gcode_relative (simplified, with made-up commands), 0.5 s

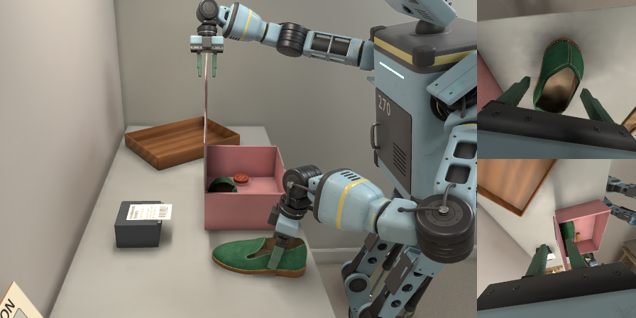R 618 -321 342, 0 40 -92, -100 1 1, 36. L 439 268 52, 21 -6 -98, 27 96 -1, 98. Base. Camera 606 1121 713, -7 -90 -43, -100 6 4

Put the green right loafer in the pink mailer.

T2 G91 G1 X0.1 Y-0.5 Z-0.5 A0.0 B0.0 C0.0 S58.5
